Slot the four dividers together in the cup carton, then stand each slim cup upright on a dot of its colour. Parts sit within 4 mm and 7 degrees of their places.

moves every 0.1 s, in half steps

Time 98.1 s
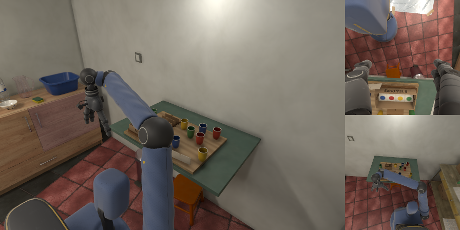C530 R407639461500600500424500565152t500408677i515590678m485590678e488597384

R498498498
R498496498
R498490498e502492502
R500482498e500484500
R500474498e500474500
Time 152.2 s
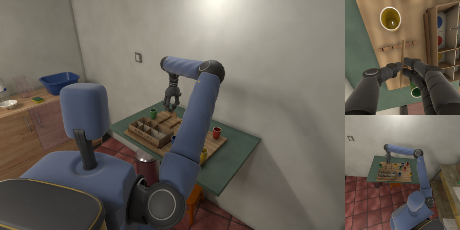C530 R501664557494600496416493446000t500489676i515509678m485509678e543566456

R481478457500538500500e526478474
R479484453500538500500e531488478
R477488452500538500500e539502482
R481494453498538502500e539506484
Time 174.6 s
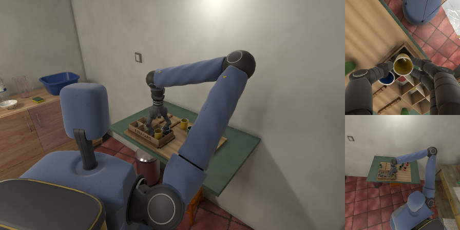C530 R483671498500600500400500492045t500466676i515533678m485534678e563550430

R498524496
R498512498
R498504500
hold
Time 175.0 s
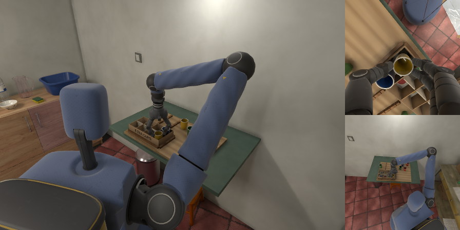C530 R483673498500600500400500492045t500466676i515533678m485534678e563551432

hold
R496500498t500509498i500493498m500493498
Rt500503500i500498500m500498500
Rt500499500i500501500m500501500
Rt500498500i500502500m500502500
Rt500497500i500503500m500503500
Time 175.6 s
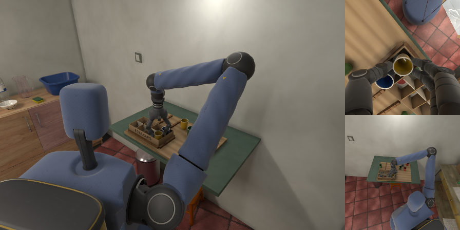C530 R482673498500600500400500492050t500463677i515535678m485536678e563551432

Rt500496500i500505500m500504500
Ri500504500
hold
hold
Rt500499500
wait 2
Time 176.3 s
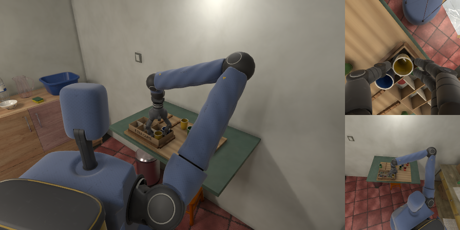C530 R482674498500600500400500492057t500460677i515539678m485539678e563551432

R500480498
R508464498
R540456498e522486465
R576460501e541490450
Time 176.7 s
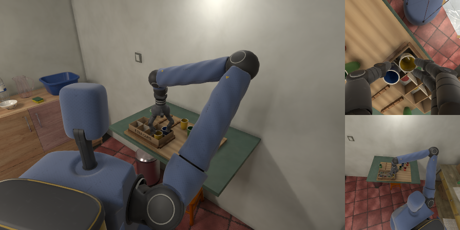C530 R489667498500600500400500492057t500459677i515539678m485539678e565549428

R600474500e555500447
R610488501e559508452
R612494501e557512453
R610496499e553514455
